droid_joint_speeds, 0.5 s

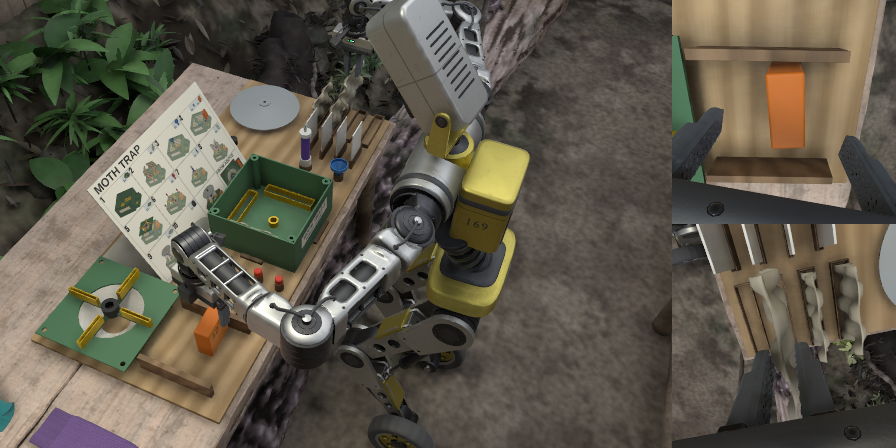R joints 103 73 -86 107 -82 104 -55, 392 -356 233, 0 0 -100, 100 1 0, 19. L joints 109 79 -110 102 -87 88 -80, 398 421 145, 1 0 -100, -98 20 -1, 96. Torso joints 349. Base. Camera -113 1003 1289, 24 -60 -76, -92 -40 3

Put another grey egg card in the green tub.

[0.19, -0.61, 0.02, -0.14, 0.19, 0.03, 0.51, 0.87, 0.00, 0.00, 0.00, 0.00, 0.00, 0.00, 0.00, 0.13, -0.001, 0.000, 0.000, 0.000]
